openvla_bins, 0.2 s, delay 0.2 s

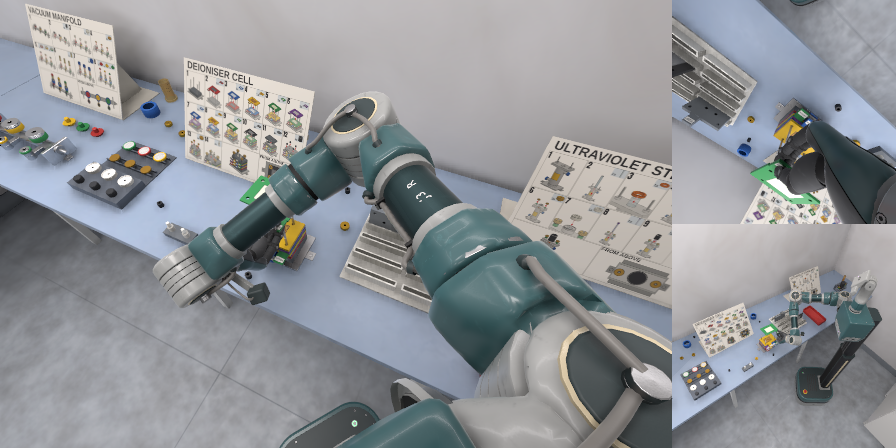R -123 6 638, 42 -71 56, -3 61 79, 0, tips 15 39 124, 22 53 125, 6 52 125, -10 43 56, -22 42 51. Base. Head -27 55. Camera 719, 0 -57 -82

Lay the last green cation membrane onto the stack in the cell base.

128 131 133 130 129 129 0 128 128 128 128 128 128 128 128 128 128 128 128 128 128 128 128 128 128 128 128
